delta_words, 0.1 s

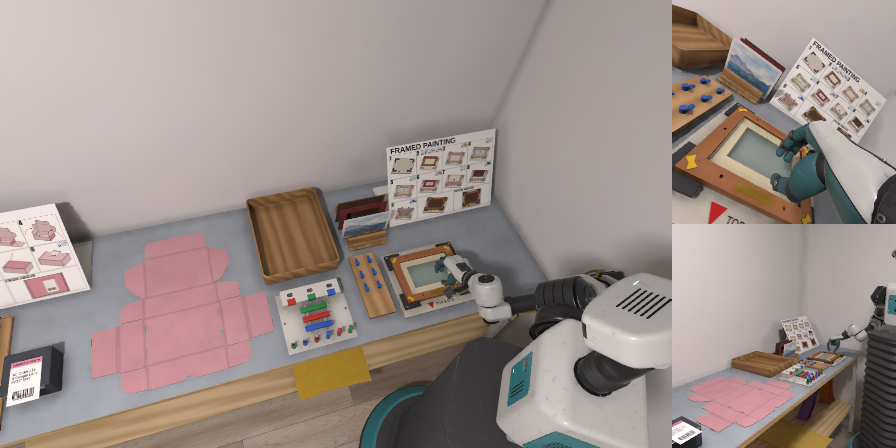R 418 1215 660, -12 97 19, -26 -21 94, 24, tips 15 27 124, 23 67 126, 6 66 126, -10 39 65, -21 38 58. Base. Camera 1292, 5 82 57, 100 -6 0

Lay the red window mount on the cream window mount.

R right 1 up 3 away 10 tipaway 0t500499501i500500500m500500500r500501501l500501501 B500500500
